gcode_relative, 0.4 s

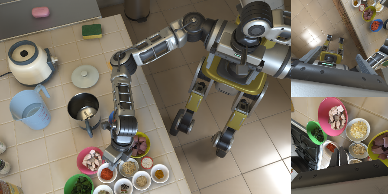R 612 -273 985, 45 -7 -89, -88 14 -45, 5. L 276 -43 1292, 0 0 -100, 0 -100 0, 110. Camera 768 -75 1941, -42 -20 -88, -44 90 1

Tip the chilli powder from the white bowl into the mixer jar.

T1 G91 G1 X-35.4 Y-48.3 Z60.9 A0.0 B-0.1 C11.2 S6.8
